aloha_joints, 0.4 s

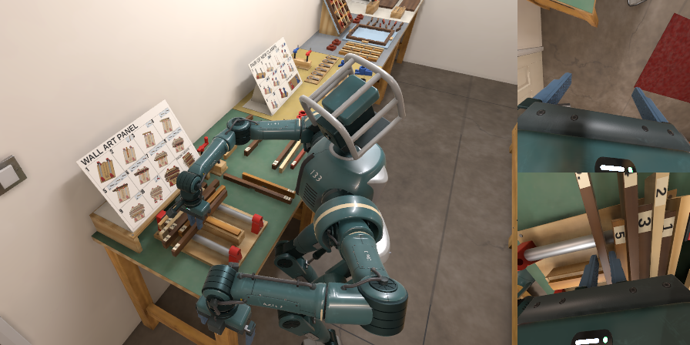R joints 88 5 -91 69 -91 89 3, 510 23 93, 0 0 -100, 88 -48 0, 20. L joints -2 118 3 104 117 -84 78, 370 448 230, 0 -1 -100, -90 43 0, 110. Torso joints 322. Base. Camera 302 796 1059, -1 -73 -68, -100 1 1
[-0.034, 2.052, 0.047, 1.816, 2.046, -1.464, 1.369, 1.00, 1.543, 0.092, -1.581, 1.208, -1.593, 1.550, 0.049, 0.18, 0.322, 0.000, 0.000, 0.000]

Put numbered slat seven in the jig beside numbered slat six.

[-0.032, 2.052, 0.046, 1.818, 2.046, -1.464, 1.370, 1.00, 1.599, 0.166, -1.546, 1.318, -1.554, 1.605, 0.172, 0.18, 0.322, 0.000, 0.000, 0.000]
